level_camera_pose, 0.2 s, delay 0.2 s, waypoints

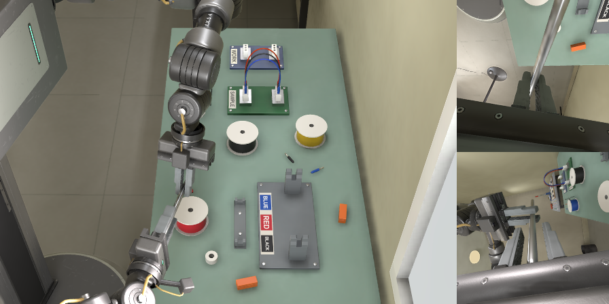R -121 1107 828, 30 -3 95, 1 100 3, 30. L -96 1105 902, -9 95 -30, 95 0 -30, 9. Base. Camera 1358, 0 74 67, 100 0 0
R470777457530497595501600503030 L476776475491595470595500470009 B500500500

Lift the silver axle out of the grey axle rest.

R470777459530496595501600504030 L476776476491595471595500470000
